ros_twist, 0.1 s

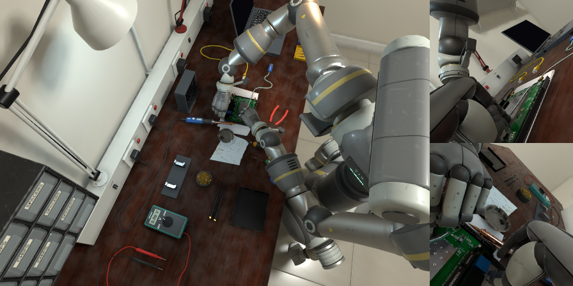R 327 -482 24, 0 0 -100, 68 74 0, 11, tips 12 22 104, 12 56 105, 5 37 62, -8 34 55, -18 33 50. L 244 -436 22, 0 -59 -81, 0 81 -59, 0, tips 18 -37 68, 14 -40 105, 5 -37 63, -8 -34 55, -19 -33 50. Camera 618 25 945, -19 -39 -90, -89 45 -1

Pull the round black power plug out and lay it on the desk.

right_twist: {linear: {x: -0.003, y: -0.008, z: 0.001}, angular: {x: 0.00, y: 0.00, z: 0.00}}
right_gripper: {position: 0.006}
right_thumb: {thumb_x: 0.000, thumb_y: 0.026, thumb_z: 0.000}
right_index: {index_x: 0.001, index_y: -0.022, index_z: 0.000}
right_middle: {middle_x: 0.000, middle_y: 0.000, middle_z: 0.000}
right_ring: {ring_x: 0.000, ring_y: 0.000, ring_z: 0.000}
right_little: {little_x: 0.000, little_y: 0.000, little_z: 0.000}
left_twist: {linear: {x: 0.000, y: 0.000, z: 0.000}, angular: {x: 0.00, y: 0.00, z: 0.00}}
left_gripper: {position: 0.000}
left_thumb: {thumb_x: 0.000, thumb_y: 0.000, thumb_z: 0.000}
left_index: {index_x: 0.000, index_y: 0.000, index_z: 0.000}
left_middle: {middle_x: 0.000, middle_y: 0.000, middle_z: 0.000}
left_ring: {ring_x: 0.000, ring_y: 0.000, ring_z: 0.000}
left_little: {little_x: 0.000, little_y: 0.000, little_z: 0.000}
